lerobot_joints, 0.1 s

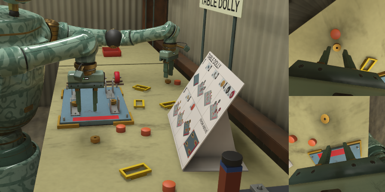R joints 109 41 -85 97 -127 119 78, 553 -199 86, -1 1 -100, -88 -47 0, 39. L joints 92 40 -53 50 110 -130 -142, 653 436 48, 0 0 -100, -21 -98 0, 39. Torso joints 188. Base. Camera 1071 -1131 495, -31 89 -33, 94 33 2
{"right_j1.pos": 108.6, "right_j2.pos": 40.7, "right_j3.pos": -85.0, "right_j4.pos": 97.2, "right_j5.pos": -126.7, "right_j6.pos": 118.8, "right_j7.pos": 78.4, "right_grip.pos": 35, "left_j1.pos": 92.1, "left_j2.pos": 39.9, "left_j3.pos": -53.1, "left_j4.pos": 49.6, "left_j5.pos": 110.4, "left_j6.pos": -130.4, "left_j7.pos": -142.0, "left_grip.pos": 35, "t1.pos": 188.1, "forward.pos": 0.0, "left.pos": 0.0, "turn_left.pos": 0.0}

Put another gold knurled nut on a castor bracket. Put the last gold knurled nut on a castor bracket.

{"right_j1.pos": 107.9, "right_j2.pos": 41.6, "right_j3.pos": -86.8, "right_j4.pos": 89.5, "right_j5.pos": -127.0, "right_j6.pos": 116.0, "right_j7.pos": 71.2, "right_grip.pos": 35, "left_j1.pos": 92.1, "left_j2.pos": 39.9, "left_j3.pos": -53.1, "left_j4.pos": 49.6, "left_j5.pos": 110.4, "left_j6.pos": -130.4, "left_j7.pos": -142.0, "left_grip.pos": 35, "t1.pos": 188.1, "forward.pos": 0.1, "left.pos": -0.1, "turn_left.pos": 0.0}
